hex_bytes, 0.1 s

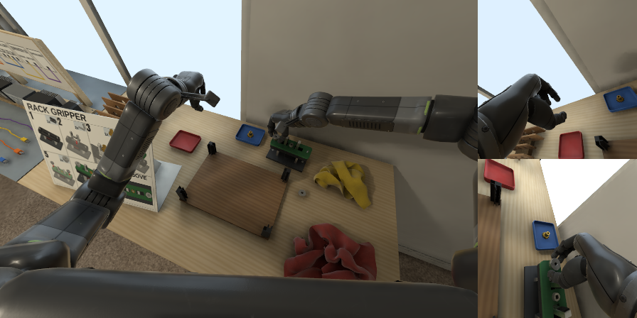R 140 525 458, 0 100 0, -51 1 86, 23, tips 16 27 124, 24 66 126, 6 64 125, -10 41 58, -22 40 53. L -111 366 456, 8 93 35, -14 36 -92, 13, tips 15 -27 124, 15 -66 125, 6 -44 74, -10 -40 66, -21 -39 60. Base. Head 2 55. Camera 623, 0 83 56, 100 0 0

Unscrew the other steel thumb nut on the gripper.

8008008007ED7FE9FBBB87FF80D800800800800800800800800800800800800800800800800800800800DCA800800800800800800800800800800800800800800800800800800800800
